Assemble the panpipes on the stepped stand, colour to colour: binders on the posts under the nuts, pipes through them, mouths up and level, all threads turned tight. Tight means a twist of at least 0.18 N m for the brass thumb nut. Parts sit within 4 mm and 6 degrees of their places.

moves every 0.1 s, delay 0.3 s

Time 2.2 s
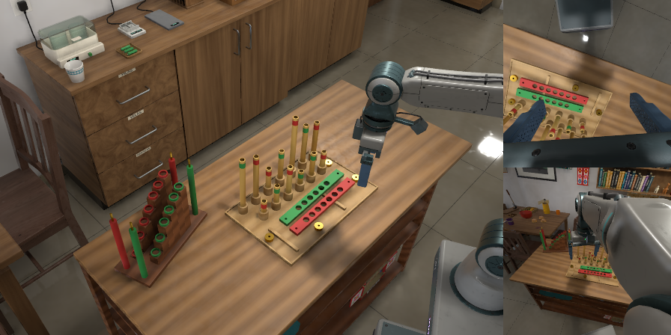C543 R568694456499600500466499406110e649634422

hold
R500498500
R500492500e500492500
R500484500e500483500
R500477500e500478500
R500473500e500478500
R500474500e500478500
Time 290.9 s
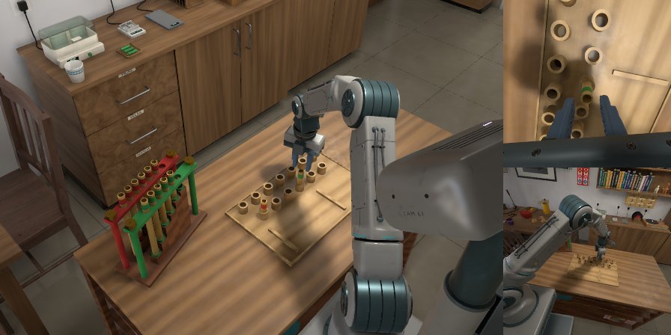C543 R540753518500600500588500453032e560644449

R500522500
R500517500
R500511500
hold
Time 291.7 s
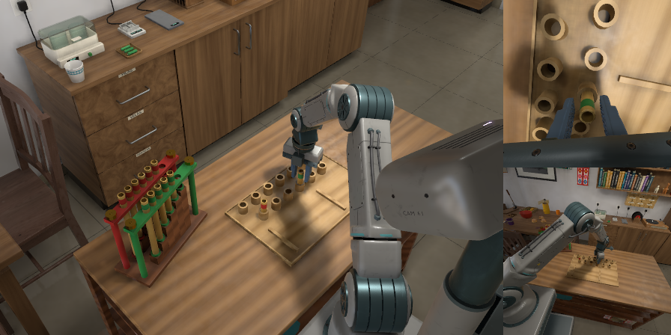C543 R540764518500600500588500453032e559650453

hold
R500498499
R500488499500500500494e498492494
R500475500e498486490
R496462498
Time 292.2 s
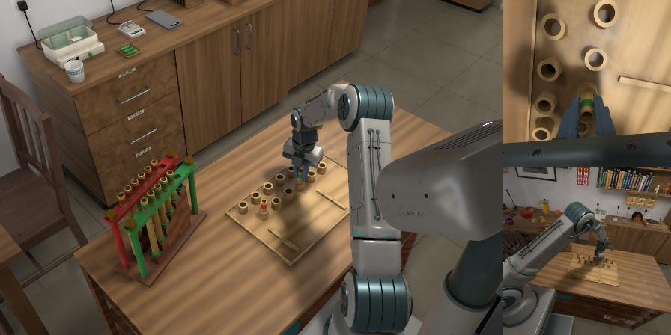C543 R540764518500600500588500453017e559650453

R489456495
R475459489
R462467484
R455473480
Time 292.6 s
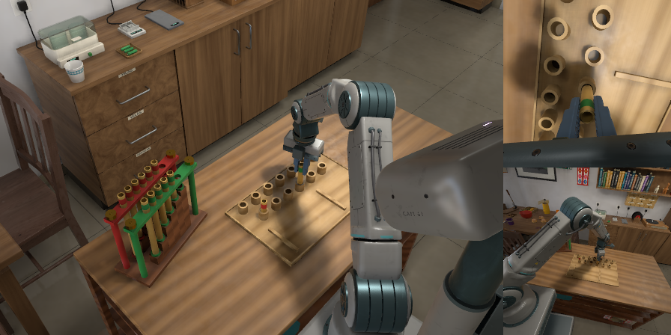C543 R539753517500600501588500453017e558642447

R454474479
R454474479
R453475480
R453475480
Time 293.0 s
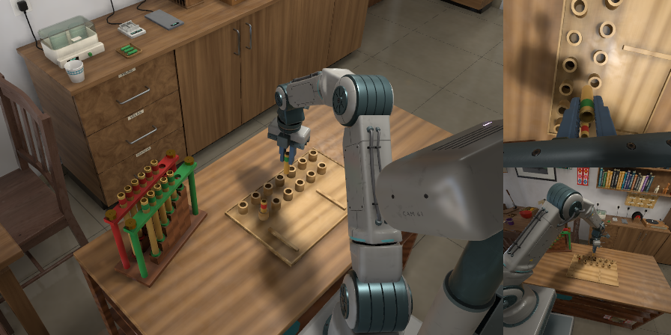C543 R523739510500600501588500453017e551634439

R453475479
R453475479
R453475479
R454475480
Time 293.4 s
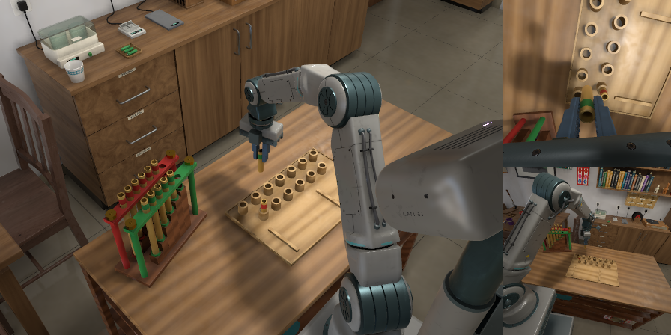C543 R503728502500600501588500453017e543630433

R454475480
R454475480
R453475479
R453475479
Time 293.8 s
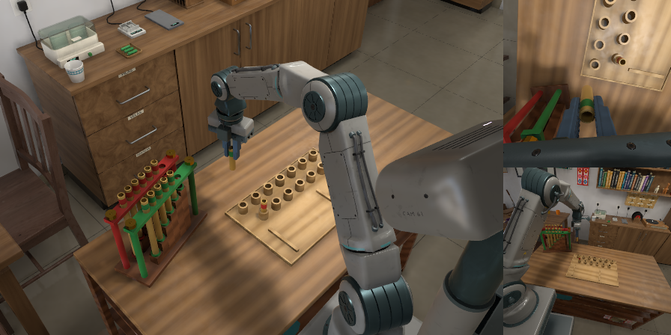C543 R484717493500600500588500453017e535628428

R455476480
R461485483
R468496487
R481510492
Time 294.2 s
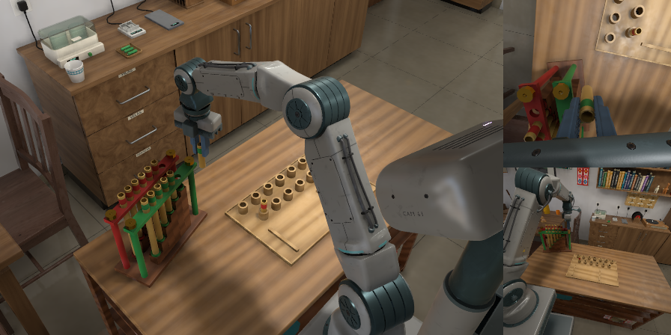C543 R464707484500600500588500453017e526630425

R492518496
R499514499
hold
hold
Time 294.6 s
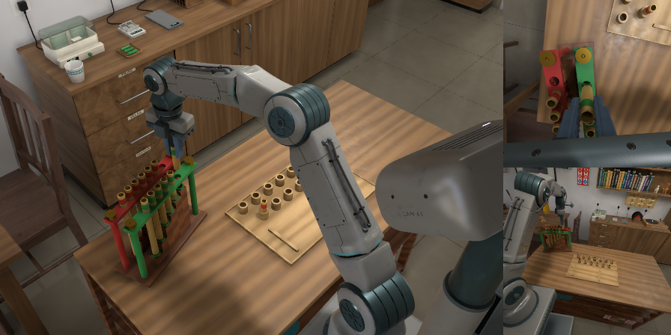C543 R452708479500600500588500453017e520633426

R500500500
hold
R500504500501500501500
R500509500
R500513500
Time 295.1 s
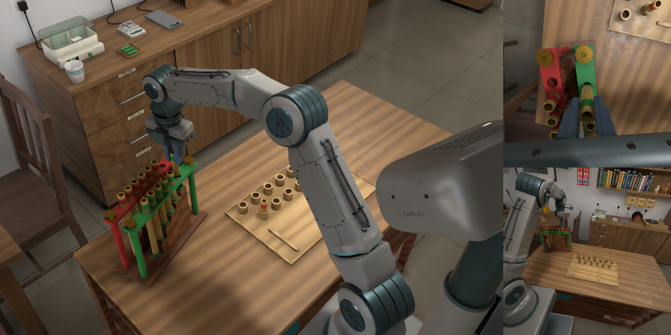C543 R452709479500600500588500453017e520633426

R500515500
R500519500
R500522500
R500518500
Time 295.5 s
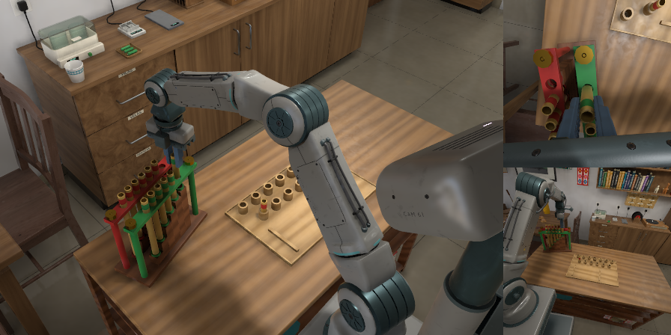C543 R452713479499600501588502453017e520633426

R500513500
hold
hold
hold
